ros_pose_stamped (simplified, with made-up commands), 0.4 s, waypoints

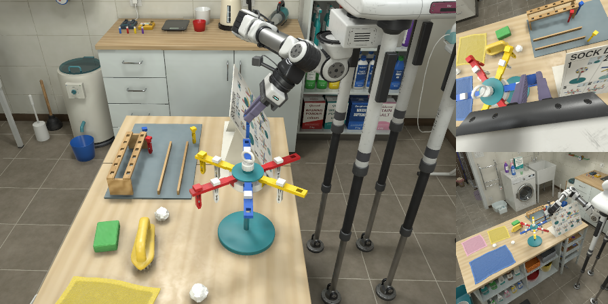R 582 386 1181, 62 -5 -78, -9 -100 0, 19. Base. Camera 693 1379 1741, -4 -82 -57, -100 6 -1
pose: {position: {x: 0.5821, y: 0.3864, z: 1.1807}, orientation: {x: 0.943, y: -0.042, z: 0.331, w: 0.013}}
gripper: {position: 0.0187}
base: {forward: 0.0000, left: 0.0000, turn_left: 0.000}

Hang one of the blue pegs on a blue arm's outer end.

pose: {position: {x: 0.5850, y: 0.3859, z: 1.1631}, orientation: {x: 0.946, y: -0.041, z: 0.322, w: 0.012}}
gripper: {position: 0.0000}
base: {forward: 0.0001, left: 0.0000, turn_left: 0.000}
